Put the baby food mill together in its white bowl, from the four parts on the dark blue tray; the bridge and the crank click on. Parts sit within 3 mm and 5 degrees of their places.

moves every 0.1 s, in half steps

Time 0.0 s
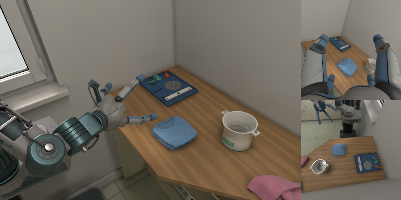C538 R471621407542529586578537450160t500407658i593500658m500593658r407500658e390576356

hold
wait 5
B504500498
B514500493
B529500485
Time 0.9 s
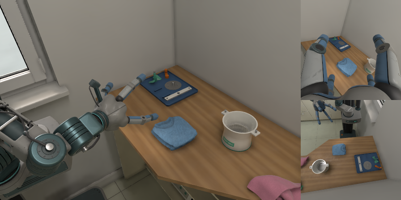C538 R473621408542529586578536449160t500407658i593500658m500593658r407500658e392576358

B542499478
B552499473
B557498471
B557498471
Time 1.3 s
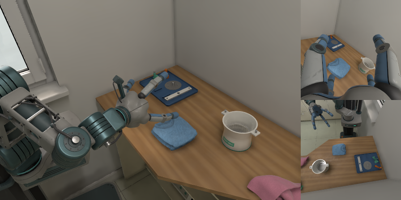C538 R492621409549529582574536444160t500407658i593500658m500593658r407500658e407576365

B553499474
B545499480
B533499484
B519500491
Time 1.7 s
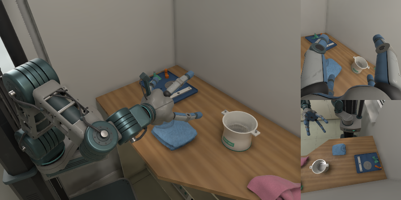C538 R510621409554529579570537438160t500407658i593500658m500593658r407500658e422576371

hold
hold
hold
hold
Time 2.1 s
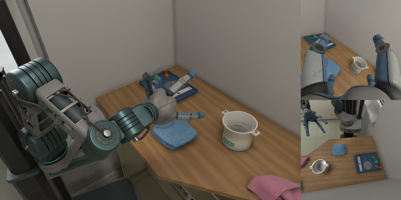C538 R510621410554529579570537438160t500407658i593500658m500593658r407500658e423576372

hold
hold
R500506529490504503500t500506500i494500500m500494500r506500500
R502514560481510505500t500512500i488500500m500488500r512500500
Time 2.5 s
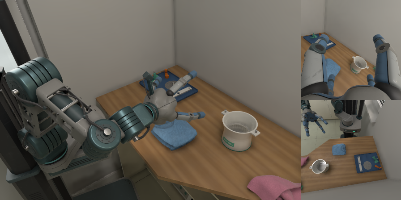C538 R511621410555530578569536438160t500407658i593500658m500593658r407500658e422575374

R500520583473514507500t500511500i489500500m500489500r511500500
R499522589467516509500t500511499i489500499m500489499r511500499
R498522594465518509500t500511500i489500500m500489500r511500500
R497522598465518509500t500511500i489500500m500489500r511500500
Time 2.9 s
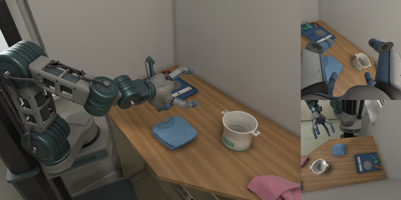C538 R511626427559547565561526425137t500422657i579500658m500579658r421500658e409570386

R499524602465520509500t500512500i488500500m500488500r512500500
R501526605467520509500t500511500i489500500m500489500r511500500e519500495
R501526610473516509500t500512500i489500500m500489500r511500500e561500504
R498528615482514509500t500512500i489500500m500489500r511500500e593500521
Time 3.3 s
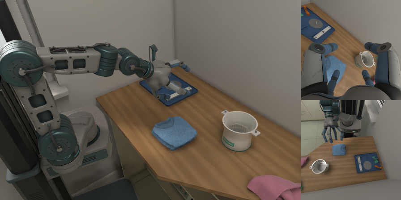C538 R511633451562565543549510413105t500439658i564500658m500564658r436500658e412569386

R502530613492510510500t500512500i489500500m500489500r511500500e603500534
R504530613501508510500t500512500i488500500m500488500r512500500e600500550
R499532612507504511500t500512500i488500500m500488500r512500500e584502558
R501534612515502510500t500512500i488500500m500488500r512500500
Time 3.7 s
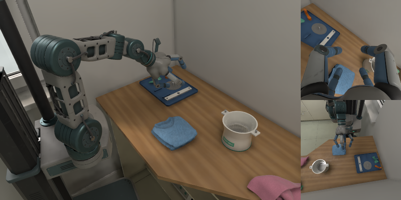C538 R511639474559571539543513411076t500455658i550500658m500550658r450500658e432570395

R502536607520500511500t500513500i487500500m500487500r513500500
R502536607520498511500t500513500i487500500m500487500r513500500
R502538607514498515500t500513500i487500500m500487500r513500500
R502538607510500520500t500506500i487500500m500487500r513500500
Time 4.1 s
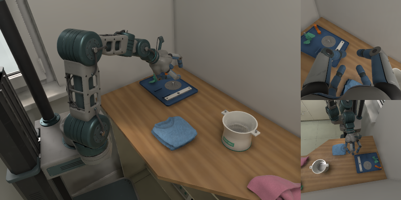C538 R512647497552571547541527413045t500471658i535500658m500535658r465500658e443572411

R502540607501502527500t500505500i492500500m500492500r508500500
R503540605492502531500t500509496i488500495m500488495r512500495
R505540596484502533500t500503499i496500499m500496499r504500499
R505540588480504532500t500508496i485500494m500485494r515500494
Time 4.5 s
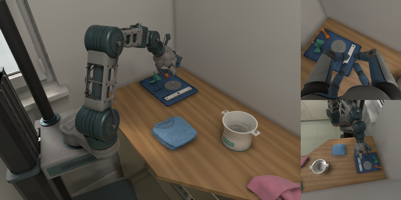C538 R512655517539581544534532412026t500479656i524500656m500524656r476500656e457578431

R503540580477504529500t500514493i476500488m500476488r524500488
R502542576474504528500t500500501i499500500m500499500r501500500
R503546572474504528500t500491505i511500506m500511506r489500506
R504552569472506526500t500490505m500512506
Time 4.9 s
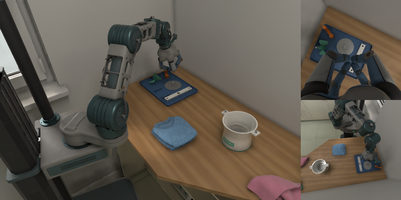C538 R512665535518595525524520405016t500481656i516500654m500516654r484500654e469587456

R505562563471506524500
R503570557471506522500i503500501r497500501e542576617
R502572539476506517500e531572593
R502570522482506511500e519556563
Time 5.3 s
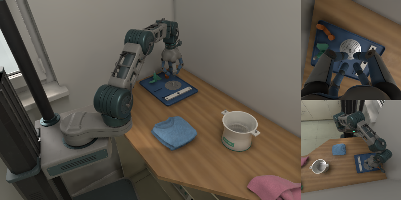C538 R512678545503600506518505402027t500477658i523500658m500523657r477500658e478602480

R502550508e511534532
R501530502
R499512498
R499504498500500500500
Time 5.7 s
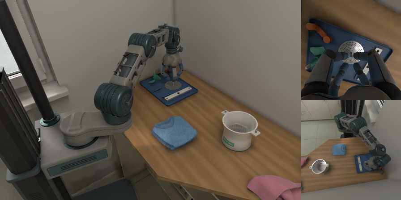C538 R512687547500600500516500401027t500477658i523500658m500523657r477500658e479607484

hold
hold
R502512499
R502524501
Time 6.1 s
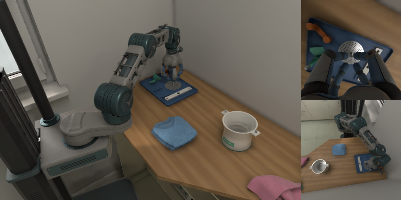C538 R512688547500600500516500401027t500477658i523500658m500523657r477500657e479607484

R502532501
R501532502
R500526500
R502518499
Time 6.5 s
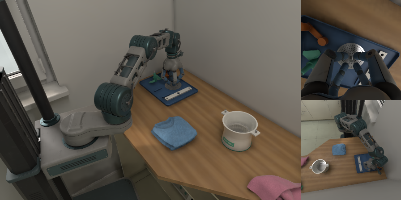C538 R513695547500600500516500401027t500477658i523500658m500523657r477500658e480610486

hold
R500504500
hold
Rt500505500i495500500m500495500r505500500
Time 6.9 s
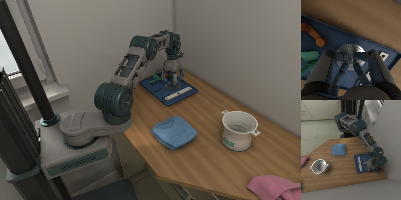C538 R513696547500600500516500401027t500477658i523500658m500523657r477500658e480611486

hold
Rt500505500i495500500m500495500r505500500
Rt500505500i495500500m500495500r505500500
Rt500505500i495500500m500495500r505500500
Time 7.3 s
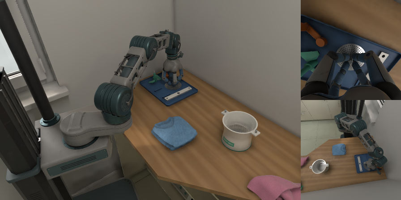C538 R513696547500600500516500401016t500483658i518500658m500518657r482500658e480611486

Rt500505500i495500500m500495500r505500500
Rt500501500i495500500m500495500r505500500
Ri499500500m500499500r503500500
Rt500507496i491500495m500492495r508500495
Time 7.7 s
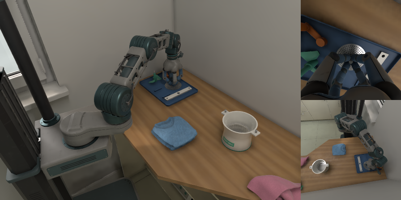C538 R513696547500600500516500401010t500485658i514500658m500514658r486500658e480611486

Rt500513493i483500490m500484490r516500490
Rt500516491i477500486m500478486r522500486
hold
Ri479500487
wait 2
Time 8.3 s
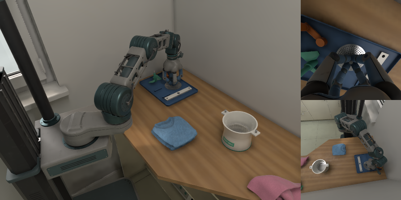C538 R513696547500600500516500401006t500488657i513500657m500513657r487500657e480611486

R499478498
R501456498
R503430495
R507414488e497468480
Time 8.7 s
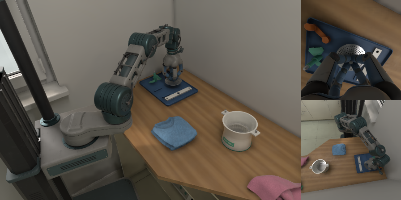C538 R513685546500600500516500401006t500488657i513500657m500513657r487500657e480607484

R514402474e500466471
R522402459
R530414442
R537428430
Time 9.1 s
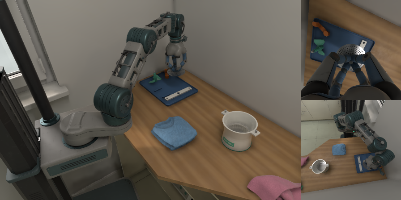C538 R518666537500600500516500401006t500488657i513500657m500513657r487500657e480599476

R545446415
R550460408
R551476403
R551486403
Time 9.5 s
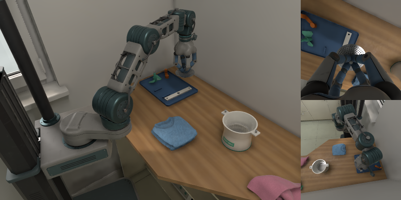C538 R527659520500600500516500401006t500488657i513500657m500513657r487500657e482592463

R552494401e514492436
R554496401e514496438
R554498401e512496439
R552500401e514494444
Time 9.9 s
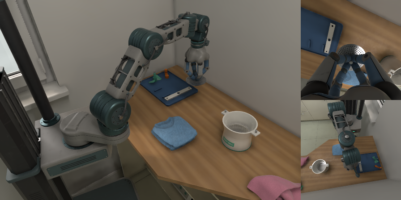C538 R540658496500600500516500401006t500488657i513500657m500513657r487500657e486590449

R552500401t500513493e515496446
R554500402e515500448
R553500403e516502452
R552500401e517504454
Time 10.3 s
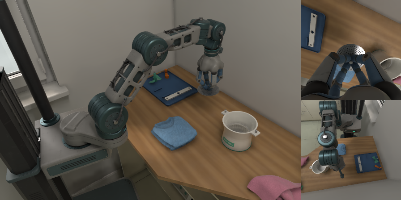C538 R551659475500600500516500401006t500488657i513500657m500513657r487500657e489590439

R552498401499500498500e519508455
R554498401
R553500403
R553502403
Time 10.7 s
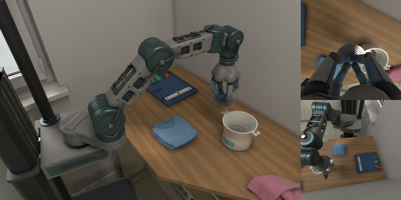C538 R562658454501600500516500401006t500488657i513500657m500513657r487500657e494592429

R553502403
R549506406
R543514422
R532522442
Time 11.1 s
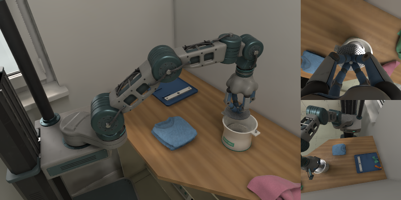C538 R572661436500600500516500401006t500488657i513500657m500513657r487500657e500596422

R518522466
R507518486
R501512498e501510496
Ri478500486e499508496
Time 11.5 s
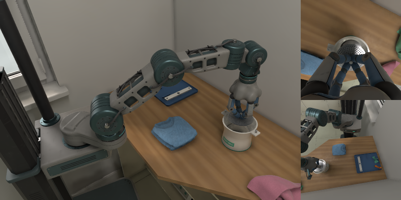C538 R574664433501600500516500401006t500488657i513500657m500513657r487500657e502599420

hold
hold
hold
hold
R500514500
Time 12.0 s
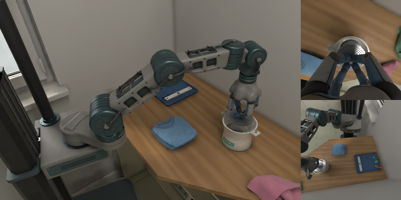C538 R574664433501600500516500401006t500488657i512500657m500513657r487500657e502599420

R501530502
R502544501
R502550501
R500550500
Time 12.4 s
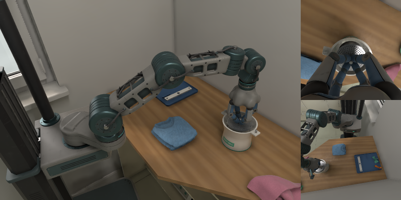C538 R574671433501600500516500401006t500488657i512500657m500513657r487500657e503601420

R500544500
R499532498
R498524501
R498518501
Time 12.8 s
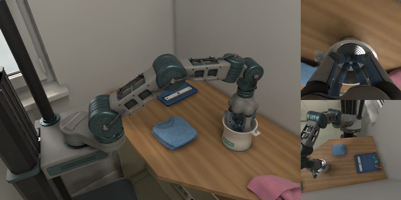C538 R574680433501600500516500401006t500488657i512500657m500513657r487500657e503603419

R500516500
hold
R500502500
hold
hold
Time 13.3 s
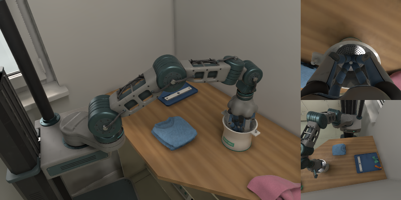C538 R574682433501600500516500401006t500488657i512500657m500513657r487500657e504604419

hold
hold
R501500502r522499486
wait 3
Rt500506497i489500494m500489495r511500494
Rt500501500i499500500m500501500r500500501
Rt500498500i502500500m500502500r498500500
R500500500501500502500t500496500i504500500m500504500r496500500
Rr497500499
hold
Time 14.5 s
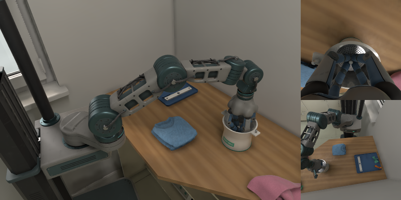C538 R574682433500600500516500401014t500484657i516500657m500517657r484500657e504604420

Rt500499500
Rt500499500i501500500m500501500r499500500
Ri501500500
hold
Rt500499500i501500500
Rr499500500
hold
R500484500t500494500i506500500m500506500r494500500
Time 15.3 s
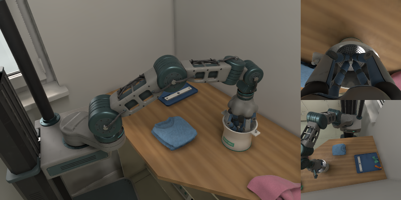C538 R574682433500600500516500401018t500481657i519500657m500518657r482500657e504604420

R500458500
R495430505500500494500
R489414513502500485500
R475416530506500476500e431440483
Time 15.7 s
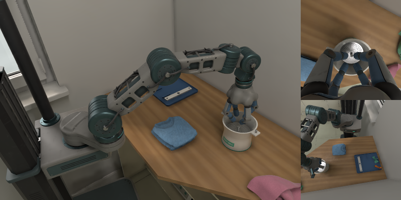C538 R573669435505600501516500401029t500476657i524500657m500524657r477500657e499597419

R460436552509500471500
R449460565510500466500
R448478570511500466500
R448490568515498465500
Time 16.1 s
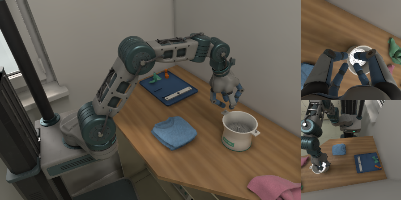C538 R565660447529595507516503401029t500476657i524500657m500524657r476500657e480585416

R450496567518498466500
R448500568518498468500
R447502572521496470500
R446502575523496471500
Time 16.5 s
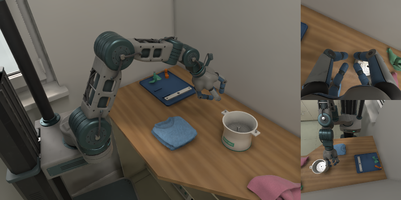C538 R553659464553582522520513403029t500476657i524500657m500524657r476500657e464579414

R442500578524496473500
R440502585525494477500
R439502587524494483500e469502515
R439500589523494492500e476506519
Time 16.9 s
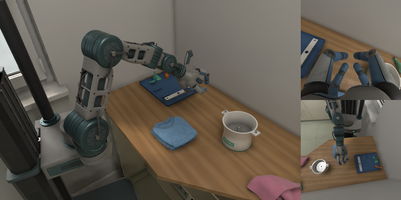C538 R540659483563568537526526407029t500476657i524500657m500524657r476500657e455577416

R439500589519492501500
R441502588514492507500
R441502588513492509500
R439500589511492511500
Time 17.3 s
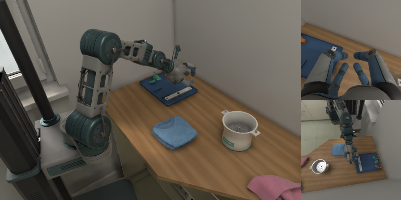C538 R527659502558566548530537412029t500476657i524500657m500524657r476500657e453578421

R439498589510490514500
R441498588505492519500
R442498590499492525500
R443498590489494528500
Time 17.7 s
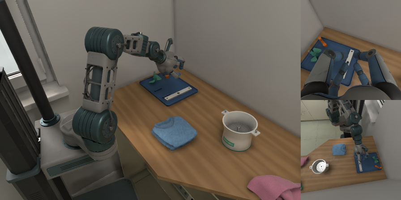C538 R514659521544573552528543414029t500476657i524500657m500524657r476500657e455578429

R445498587483494529500
R448498582479496530500
R451500578477496529500e527528584
R454500577474498528500
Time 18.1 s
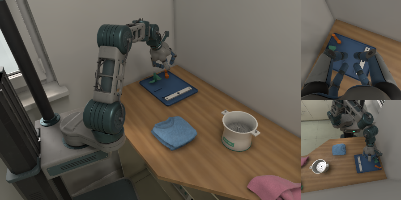C538 R503659538525588540522535409029t500476657i524500657m500524657r476500657e460582445

R455504572473498524500
R455510572471498522500
R455516572468498521500
R453526573468500519500
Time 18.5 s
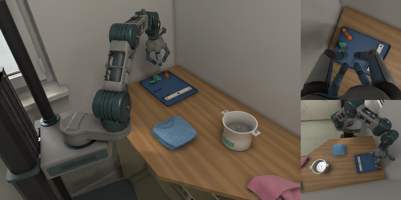C538 R493662552510598519519517403029t500476657i524500657m500524657r476500657e465590468

R455542572467500517500
R462554558473500514500
R476562535480500510500
R492552515489500505500
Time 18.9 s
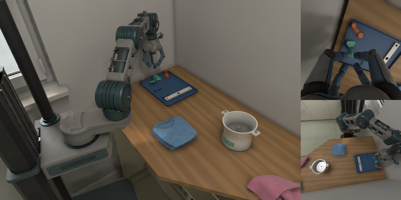C538 R486673562500600501518501402029t500476657i524500657m500524657r476500657e466601491

R499536504
R500520500
hold
R500500500500500500500
